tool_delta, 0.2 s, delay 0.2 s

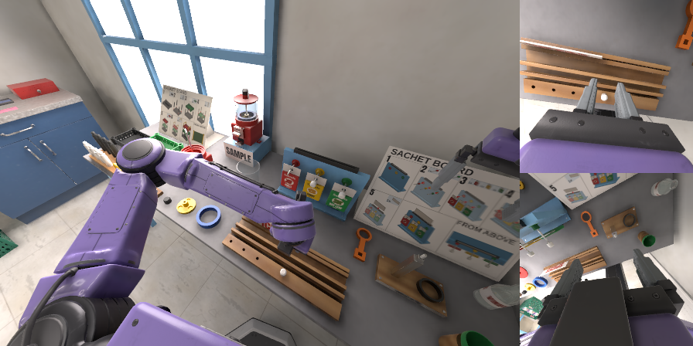R 407 262 209, 0 100 0, 71 0 -70, 94. L 91 487 221, 14 96 22, 85 0 -53, 34. Base. Camera 607, 0 69 72, 100 0 0

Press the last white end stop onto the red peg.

R500500500 L438504532500451500500 B500500500
